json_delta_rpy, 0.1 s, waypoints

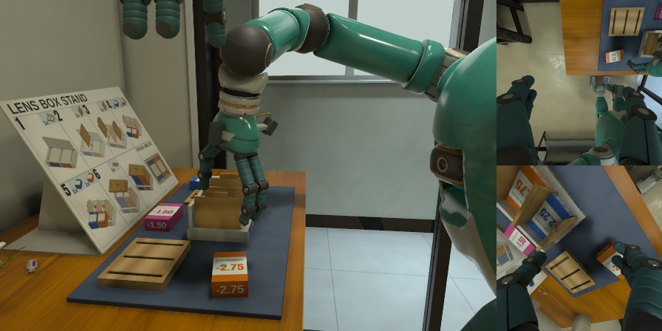R 502 82 859, 19 -13 -97, -81 55 -22, 100, tips 0 -59 145, 12 58 147, -12 58 146. L 454 340 1102, 0 0 -100, 0 -100 0, 126, tips 0 75 145, 12 -74 147, -12 -74 147. Base. Camera 334 662 1070, 21 -94 -25, -98 -22 -1

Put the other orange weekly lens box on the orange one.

{"right": {"position": {"x": -18.4, "y": 58.5, "z": -14.5}, "rotation": {"roll": 5.0, "pitch": 7.5, "yaw": -28.4}, "thumb": {"thumb_x": 0.0, "thumb_y": -0.2, "thumb_z": 0.0}, "index": {"index_x": 0.0, "index_y": 0.3, "index_z": -0.1}, "middle": {"middle_x": 0.0, "middle_y": -0.9, "middle_z": -0.8}}, "left": {"position": {"x": 0.0, "y": -0.3, "z": -0.1}}, "base": {"forward": 0.1, "left": 0.0, "turn_left": 0.0}}
